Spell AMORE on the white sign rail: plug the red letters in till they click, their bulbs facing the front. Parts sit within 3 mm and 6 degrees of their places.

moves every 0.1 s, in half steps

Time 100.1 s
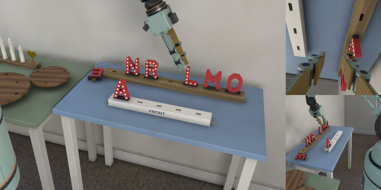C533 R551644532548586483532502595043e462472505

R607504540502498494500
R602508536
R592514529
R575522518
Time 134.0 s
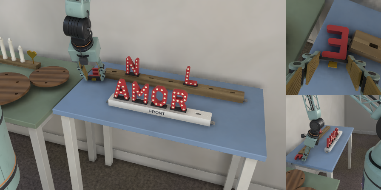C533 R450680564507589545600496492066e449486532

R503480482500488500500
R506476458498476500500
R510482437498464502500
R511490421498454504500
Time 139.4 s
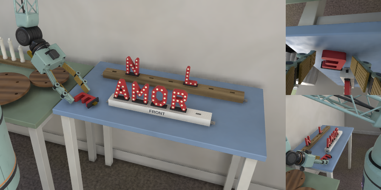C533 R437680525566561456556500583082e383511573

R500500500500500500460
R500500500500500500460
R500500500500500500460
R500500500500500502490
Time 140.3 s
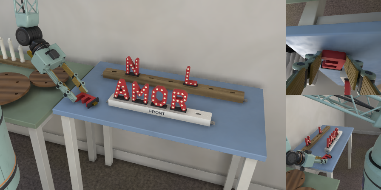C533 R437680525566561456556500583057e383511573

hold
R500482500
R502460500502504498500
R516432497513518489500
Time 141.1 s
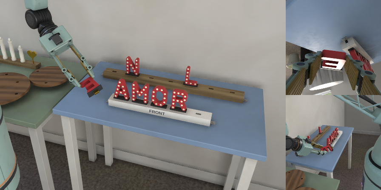C533 R447660524560560448579461546057e393492561

R554458495543568451500
R554464495543568449500
R552466493543570449500
R552468493541568452500
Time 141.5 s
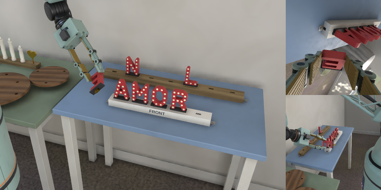C533 R458652522551559437568428487057e407487554

R552468493539568452500
R554466491535570450500
R557468489533570450500
R567472484531572452500
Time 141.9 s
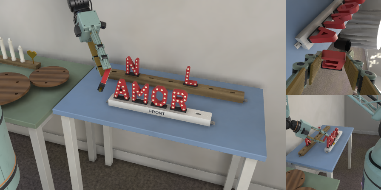C533 R470645521536561430519421441057e421482545

R579476475529572452500
R590482467525570454500
R598486460520566459500
R602492456516560465500
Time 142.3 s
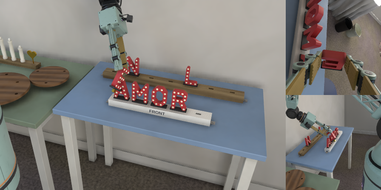C533 R490641513517566427461436434057e441480533

R603496454512552469500
R603496452510546471500
R601498452508544471500
R599498452508544471500
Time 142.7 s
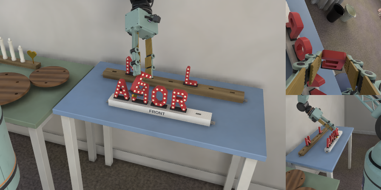C533 R512640503502570428427452451057e460483519

R601500454506542472500
R601498454504542472500
R601498454504540474500
R601498452504538474500
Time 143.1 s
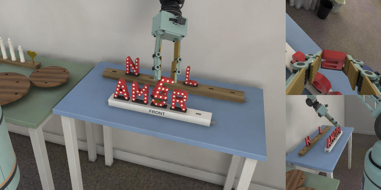C533 R533639493491573432408469478057e476488507

R601500452502538474500
R604500456500538474500
R602500462501536476500
R593498477501532476500
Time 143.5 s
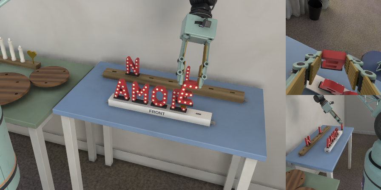C533 R555639484483576437401485508057e490496495

R578500495499530478500
R556508527497526480500
R537520546497522484500
R523534547497514488500
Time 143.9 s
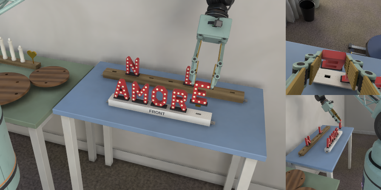C533 R566640488480578440404496527057e497507493

R514548533498508492500
R505552520500504496500
R501544510
R500524504
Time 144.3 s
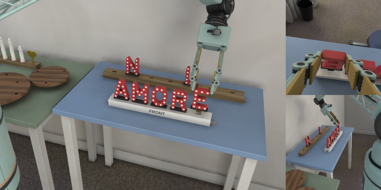C533 R568651492480577440405499531057e500516497

hold
hold
hold
R500504500
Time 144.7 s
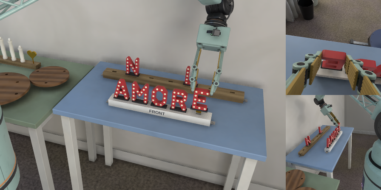C533 R568651493480578441405500531057e500516497

R500510502
R500516502500500498500
R498520500
R498522500
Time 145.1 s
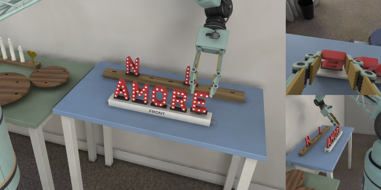C533 R568654493481578440405500531057e501518498

R500524500
R500522496502500500500
R498522494504500500500
R498528492506500498500
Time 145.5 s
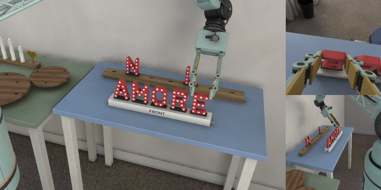C533 R568656493481578441405500531057e501519498

R498532492
R496532492
R496532492506500498500
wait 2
R498520496504500500500
R500508498500500500500
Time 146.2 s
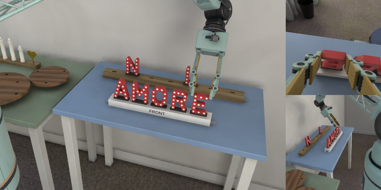C533 R568656493481578441405500531057e501520498

R500502500
R500498500
R500496500
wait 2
R500496502500500500511
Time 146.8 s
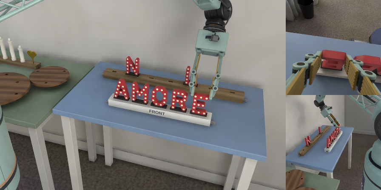C533 R568656493481578441405500531057e501519498

hold
hold
R500500500
hold
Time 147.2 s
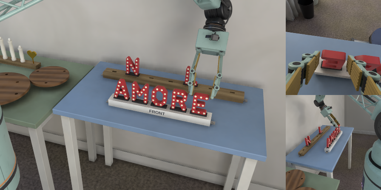C533 R568656493481578441405500531068e501519498

hold
hold
R503486512
R507468524
R506440536
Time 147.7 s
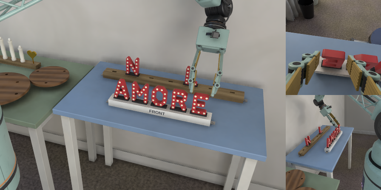C533 R569653496481578441405500531068e500518499

R500420536
R483408523
R468410504
R467430492
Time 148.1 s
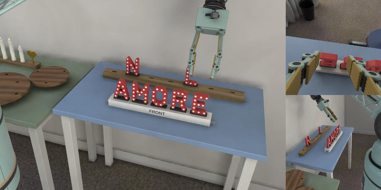C533 R566635500482578441405501531068e494507499

R478452493
R488478495
hold
R500502500498502502500
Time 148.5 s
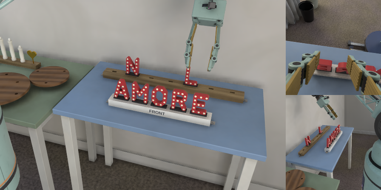C533 R562628499482579441405501531068e491500498

hold
hold
hold
hold
